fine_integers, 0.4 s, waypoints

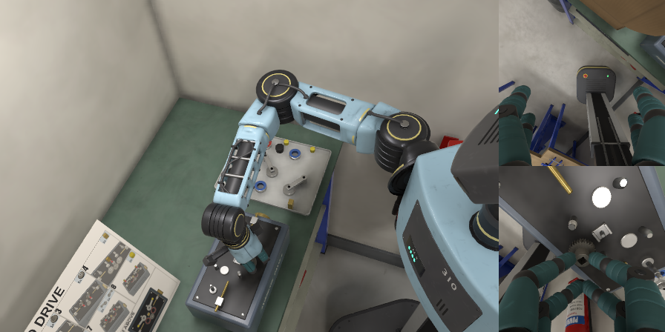R 395 -220 1009, -20 -5 -98, 26 -97 0, 12, tips 19 -13 130, 19 15 131, -19 6 129, -19 -5 128. L 379 162 1217, 0 0 -100, 0 -100 0, 112, tips 19 66 131, 19 -66 131, -19 -66 131, -19 66 131. Base. Camera 419 207 1978, -7 -57 -82, -96 25 -10
39538,-21965,100897,30702,4086,-3232,1215,1860,-1346,13044,1857,1489,13070,-1857,625,12854,-1857,-466,12823,37854,16240,121725,31406,18,-7,11170,1857,6612,13103,1857,-6611,13102,-1857,-6611,13102,-1857,6616,13100,0,0,0

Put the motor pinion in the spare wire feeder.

39534,-21991,99805,30702,4086,-3210,0,1858,-29,12473,1857,-688,12064,-1857,-695,12109,-1857,843,12057,37833,16218,121731,31400,18,5,11170,1857,6612,13103,1857,-6611,13102,-1857,-6611,13103,-1857,6616,13100,15,0,11
